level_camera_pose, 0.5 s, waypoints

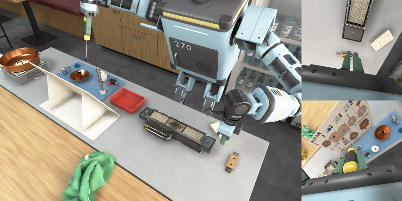R -300 421 957, -18 95 -27, -45 17 88, 29. L 288 704 540, 0 100 1, 58 -1 81, 10. Base. Camera 802, -1 67 74, 100 1 0
R425605489482595473455517588029 L572676385500600501558499581010 B500500500

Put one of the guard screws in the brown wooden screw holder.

R425605489482595473455517588000 L586685377500600501558499581000
